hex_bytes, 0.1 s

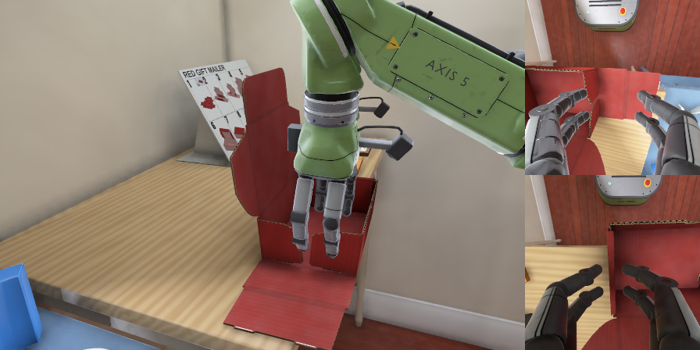R 144 263 732, 0 100 0, -37 0 -93, 28, tips 19 -22 147, 18 22 147, -18 24 147, -18 -22 146. L 76 239 452, 2 99 17, -37 16 -92, 71, tips 18 42 146, 18 -44 147, -18 -43 146, -18 43 147. Base. Camera 357, -1 35 94, 100 3 0

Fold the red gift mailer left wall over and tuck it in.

7FF805899800800800C7980080080080080080080080080080080080087694683E8F582C7E5721800800800800800800800800800800800800800800800
